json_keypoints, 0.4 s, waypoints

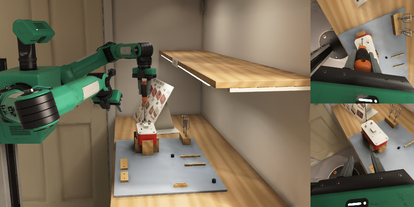R 429 -82 253, 20 74 -64, 96 -27 -1, 46. L 550 188 271, 0 0 -100, 90 -44 0, 32. Base. Camera 594 -1500 577, 1 98 -21, 100 -1 -1
{"right": {"points": [404.2, -170.3, 330.2, 396.8, -72.6, 253.3, 460.7, -90.7, 252.9]}, "left": {"points": [550.3, 188.3, 390.8, 573.4, 176.8, 270.7, 526.5, 199.8, 270.8]}, "base": [0.0, 0.0, 0.000]}

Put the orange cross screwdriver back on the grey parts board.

{"right": {"points": [471.9, -62.5, 324.0, 464.4, 35.1, 247.0, 528.3, 17.1, 246.6]}, "left": {"points": [538.8, 169.8, 374.6, 542.9, 115.1, 265.8, 502.4, 128.6, 265.8]}}
